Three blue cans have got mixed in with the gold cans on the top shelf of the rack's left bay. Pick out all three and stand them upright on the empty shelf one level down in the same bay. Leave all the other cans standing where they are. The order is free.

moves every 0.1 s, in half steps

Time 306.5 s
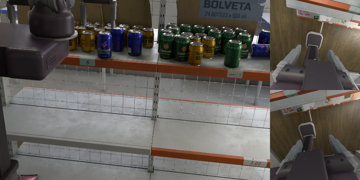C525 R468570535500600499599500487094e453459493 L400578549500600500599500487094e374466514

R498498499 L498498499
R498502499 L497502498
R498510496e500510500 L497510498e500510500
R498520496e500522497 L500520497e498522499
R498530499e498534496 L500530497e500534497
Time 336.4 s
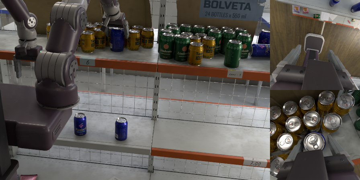C525 R482602622514582556597500476084e458531525 L400630549500600499599500487094e373518514

hold
hold
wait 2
R498498499500498500496
hold
hold
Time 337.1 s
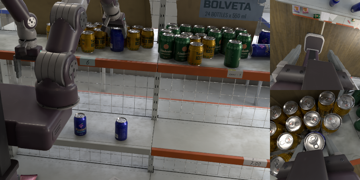C525 R481601622514582556597500477065e458531525 L400630549500600500599500487094e373518514

hold
hold
R496478492
R494460481
R492454451500502500500
R489460422
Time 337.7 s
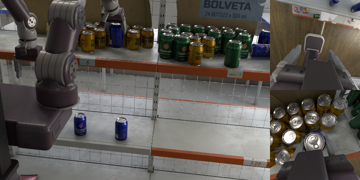C525 R481595617514581556597500476065e457526520 L400630549500600499599500487094e373518514

R486476402499502502500
R484490391497504500500
R485498386497504500500
R485504389497504500500
R484516391497504500500
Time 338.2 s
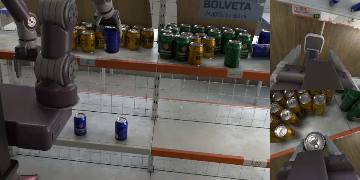C525 R477593586516581556596500473065e452513497 L400630549500600499599500487094e374518514

R481534398
R479562422
R478586449e502506514
R479602474500496500500e511516548
R479610492500494500500e515530574
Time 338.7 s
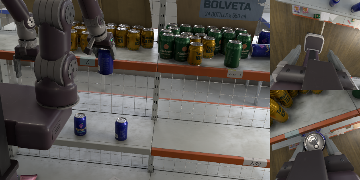C525 R472611571515582556596500473065e451513494 L400630549500600500599500487094e374518514

R480610500500494500500e516544585
R480608500500496500500e515552586
R478606499502496501500e514562588
R478608499500494500500e513572590
R480606500500494500500
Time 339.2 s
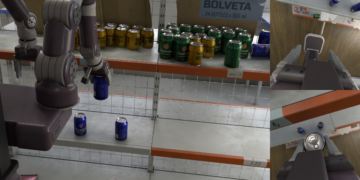C525 R467644572512582556598500478065e455528517 L400630549500600500599500487094e373518514

R482608501502494501500
R480606500
R480606500501496498500
R480606500501494498500
R482606501500494500500
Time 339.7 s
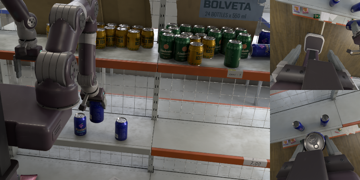C525 R462671572510582557598500483065e456554536 L400630549500600500599500487094e373518514

R482606507500494500500
R484606515
R488598536500496500500
R494586555500496500500
R501568576
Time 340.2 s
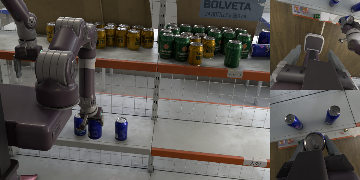C525 R459701582507582557599500487065e455582544 L400630549500600500599500487094e373518514

R506550592501498498500
R511532603
R514522605
R513526597
R511532586
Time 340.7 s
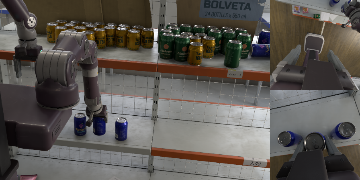C525 R461711608507582557599500488065e455598547 L400630549500600500599500487094e373518514

R506534555
R504532525
R501528508
R500520503
R500510497
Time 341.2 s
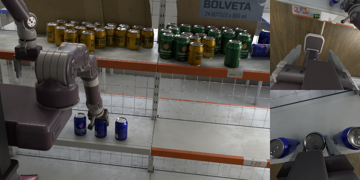C525 R462719614507582557599500488065e454612545 L400630549500600500599500487094e373518514

hold
hold
R498500499500500500519
hold
hold
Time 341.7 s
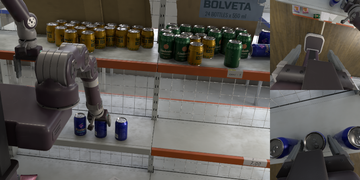C525 R462719614507582557599500488084e454613544 L400630549500600499599500487094e373518514

hold
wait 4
R502498501
hold
hold
hold
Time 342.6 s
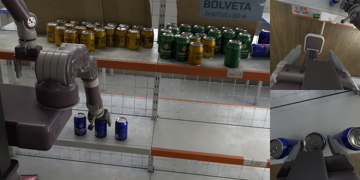C525 R462719614507582557599500488084e454613544 L400630549500600499599500487094e373518514

R498480489
R496462475
R494446458
R492436441
R489434424
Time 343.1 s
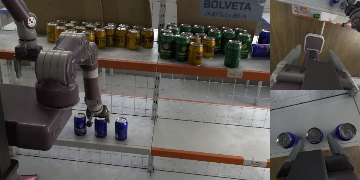C525 R461709606507581558599500488084e455597546 L400630549500600499599500487094e373518514

R488442413
R486452405
R488462406
R490472423
R494480445
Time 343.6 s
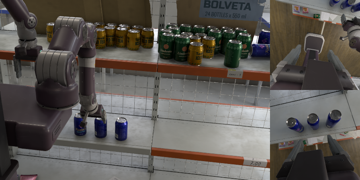C525 R458697583507581558599500488084e454581544 L400630549500600499599500487094e373518514

R496488472
hold
hold
R500500497
hold
hold
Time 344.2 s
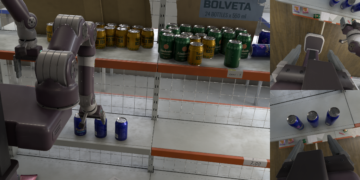C525 R458696579507582557599500488084e454579543 L400630549500600499599500487094e373518514

hold
hold
hold
hold
hold
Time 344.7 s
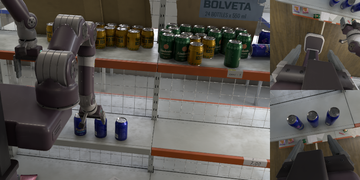C525 R458696579507582557599500488084e454579543 L400630549500600499599500487094e373518514

hold
hold
hold
hold
hold
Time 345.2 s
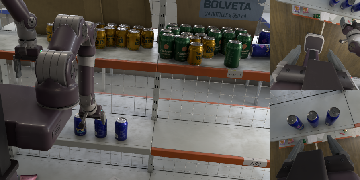C525 R458696579507582557599500488084e454579543 L400630549500600499599500487094e373518514

done
